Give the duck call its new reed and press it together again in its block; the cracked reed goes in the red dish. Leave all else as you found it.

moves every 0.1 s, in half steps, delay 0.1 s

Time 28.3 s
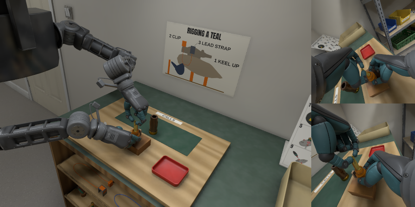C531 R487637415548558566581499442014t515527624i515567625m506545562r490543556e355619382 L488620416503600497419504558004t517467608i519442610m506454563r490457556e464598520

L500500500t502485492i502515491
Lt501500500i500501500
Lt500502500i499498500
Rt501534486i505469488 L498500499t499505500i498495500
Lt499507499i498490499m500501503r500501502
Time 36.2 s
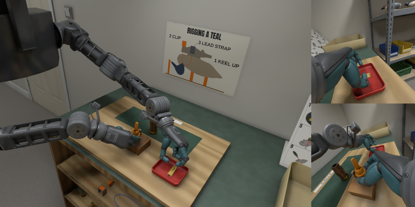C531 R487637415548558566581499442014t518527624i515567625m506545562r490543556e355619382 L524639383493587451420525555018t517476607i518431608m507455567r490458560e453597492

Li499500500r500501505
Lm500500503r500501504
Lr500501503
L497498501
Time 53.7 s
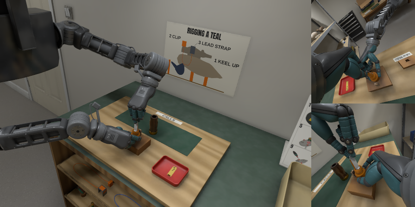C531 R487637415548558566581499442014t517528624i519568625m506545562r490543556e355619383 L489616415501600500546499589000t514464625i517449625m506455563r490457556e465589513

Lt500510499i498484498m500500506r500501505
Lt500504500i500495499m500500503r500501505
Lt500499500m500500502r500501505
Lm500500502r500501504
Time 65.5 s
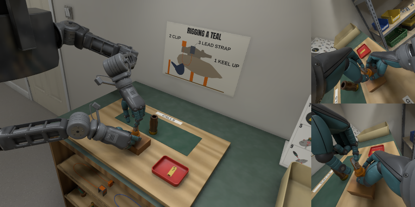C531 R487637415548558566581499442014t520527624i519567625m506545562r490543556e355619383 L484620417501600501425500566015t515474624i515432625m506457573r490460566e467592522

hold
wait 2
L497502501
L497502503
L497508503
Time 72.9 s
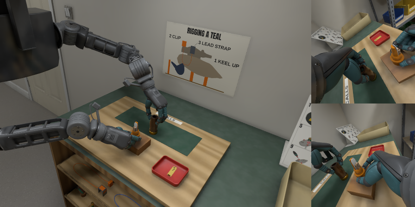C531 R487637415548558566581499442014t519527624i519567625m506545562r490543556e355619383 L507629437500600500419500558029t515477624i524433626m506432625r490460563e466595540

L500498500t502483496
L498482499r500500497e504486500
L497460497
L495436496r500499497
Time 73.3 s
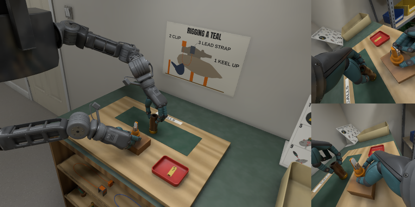C531 R487637415548558566581499442014t519527624i519567625m506545562r490543556e355619383 L506627437500600500419500558029t515477624i523433625m506433625r490460560e467594540

L492422493
L490412487
L488408482r500499499
L476416469
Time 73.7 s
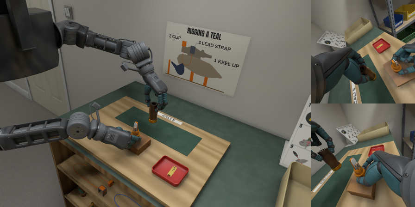C531 R487637415548558566581499442014t519527624i519567625m506545562r490543556e355619383 L505610435500600500419500558029t515477624i523433625m506433625r490459557e469589537

L466432456
L457464446501500503500r500499499e500476446
L456488443
L460502449501500503500
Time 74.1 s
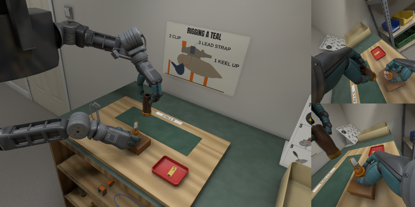C531 R487637415548558566581499442014t519527624i519567625m506545562r490543556e355619383 L497598425499600500419499558029t515477624i523433625m506433625r490458556e469582526

L465504458
L476508469502500501500
L483512478
L489510489
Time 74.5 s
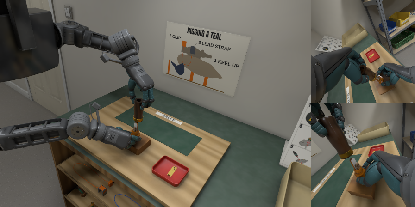C531 R487637415548558566581499442014t519527624i519567625m506545562r490543556e355619383 L491599417498600502419497558029t515477624i523433625m506433625r490457556e468582517

L495504496
hold
hold
L498504504496500500500
L496508505
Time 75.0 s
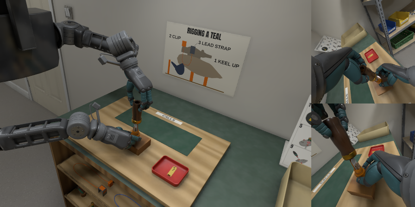C531 R487637415548558566581499442014t519527624i519567625m506545562r490543556e355619383 L490600416498600502419497558029t515477624i523433625m506433625r490457556e468582516

L497512503
L498514499498500499500
L499518502
L499522502
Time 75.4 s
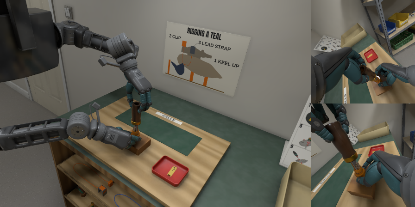C531 R487637415548558566581499442014t519527624i519567625m506545562r490543556e355619383 L489602416498600499419499558029t515477624i523433625m506433625r490457556e468584517

L500522500
L500520500
L499520502
L499518502
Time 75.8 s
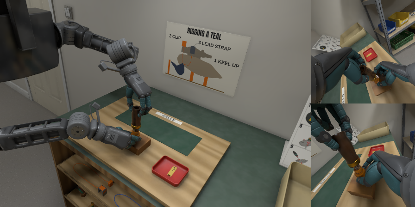C531 R487637415548558566581499442014t519527624i519567625m506545562r490543556e355619383 L489607416498600499419499558029t515477624i523433625m506433625r490457556e467586518

L499516502
L500514500
L500514500
Rt502535486 L500512500
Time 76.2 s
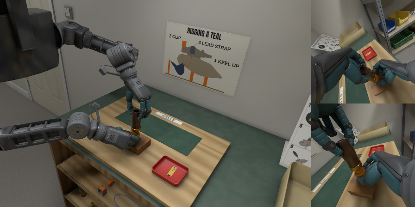C531 R487637415548558566581499442014t519527624i519567625m506545562r490543556e355619383 L489610416498600499419499558029t515477624i523433625m506433625r490457556e467588519

L500510500
L500508500
hold
L499502502
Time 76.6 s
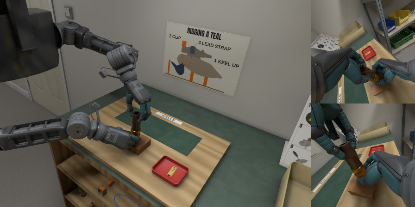C531 R487637415548558566581499442014t519527624i519567625m506545562r490543556e355619383 L489612416498600499419499558029t515477624i523433625m506433625r490457556e467589519

hold
hold
L500502500t503479494i499512497m499509497
L500504500t504469489i498516495m499514495
L500506500t504468489i498517495
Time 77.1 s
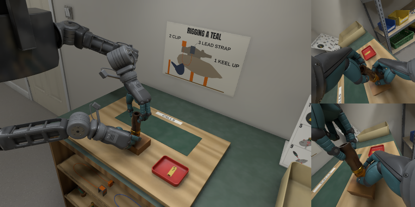C531 R487637415548558566581499442014t519527624i519567625m506545562r490543556e355619383 L489613416498600499419499558029t516477624i524433625m506433625r490457556e467589520

L499510502t504467488i498518494m500515494
L499514502i498519494
L499516502
L498520504e500502504
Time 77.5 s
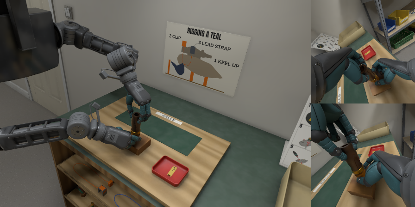C531 R487637415548558566581499442014t519527624i519567625m506545562r490543556e355619383 L489614416498600499419499558028t517476624i525433626m506434625r490457556e467590520

L498520504e500502504
L497524503e500506506
L497528503
L498530504
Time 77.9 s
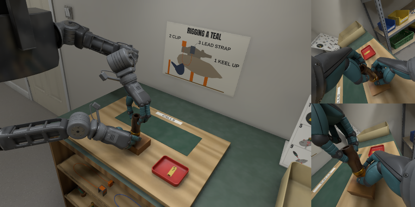C531 R487637415548558566581499442014t519527624i519567625m506545562r490543556e355619383 L489615416498600498419500558028t517476624i525433626m507434625r490457556e467590520

L498534506t502468488i497518494
hold
hold
hold
R499504502t502518495i500484495 L497514501t501482496i498509498m500507498
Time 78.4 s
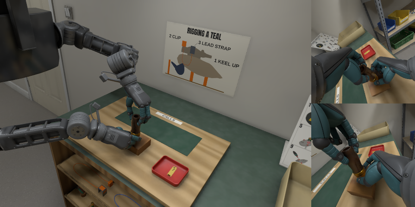C531 R487637415548558566581499442014t519527624i519567625m506545562r490543556e355619383 L489616416498600498419500558028t516477624i525434625m506435624r490457556e467590521

R500502500t500501500i500499500 L500506500t500499500i500500501m500500501
Rt500498500i500502500 L500504500t500502500i500498500m500498500
R498500499t500497499i501504500 L500502500t500504500i500496500m500496500
R491492490t499488499i500511500m500499503r500499502 L500486500t500508500i500488500m500488500r500501502
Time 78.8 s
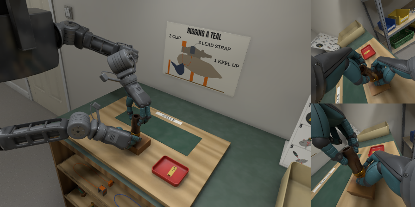C531 R487637414547559566581500442018t519524625i519569625m506545562r490543556e355619382 L489616416498600499419499558032t516480624i525433626m507433624r490457556e467590520

R485482479t498485499i498517500m500498507r500498506 L500464500t499516500i500482500m500481501r500501505
R479472467t497489500i497512500m500498508r500497507 L498442499t499511500i499486500m500485501r500503506
R476466464t498496500i497503500m500499507r500498506 L495434502t499505500r500502506
R473466461m500500505r500499504 L491432507t500499500r500501505
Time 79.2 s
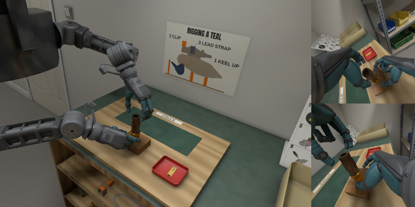C531 R483633409548559565581500442038t516511624i517584625m506543570r490540562e352618379 L489607416498600499419499558063t515493624i524416626m507416625r490460561e467587519

R473468461t499501500i499498500r500500503 L485434511
R476470464m500500502 L481442514
R478472469 L481452514r500500501e505474504
R482476475 L482462512
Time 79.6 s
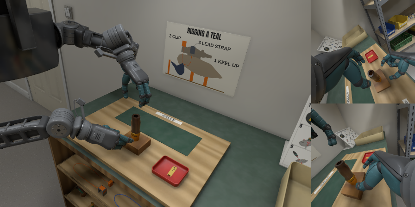C531 R478626402547559566581500442036t515512624i515582625m506543574r490540566e347614373 L486594419498600499419499558062t515492624i524415626m507415626r490460565e468582518

R484482481 L485470509
R492490488 L491482505
hold
hold
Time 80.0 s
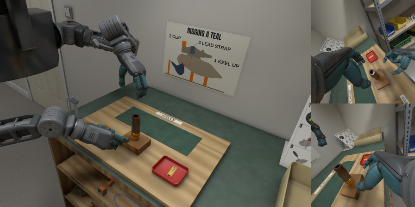C531 R475623398547559566581500442036t515512624i515582625m506543574r490540566e344612370 L483588420498600499419499558062t515492624i524415626m507415626r490460566e469578519

hold
hold
hold
hold
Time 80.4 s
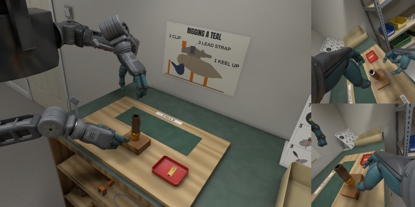C531 R475623398547559566581500442036t515512624i515582625m506543574r490540566e344612370 L483588420498600499419499558062t515492624i524415626m507415626r490460566e469578519

hold
hold
hold
hold
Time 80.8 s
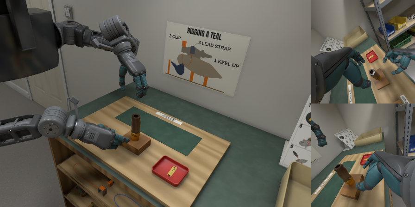C531 R475623398547559566581500442036t515512624i515582625m506543574r490540566e344612371 L483589420498600499419499558062t515492624i524415626m507415626r490460566e469578519

done
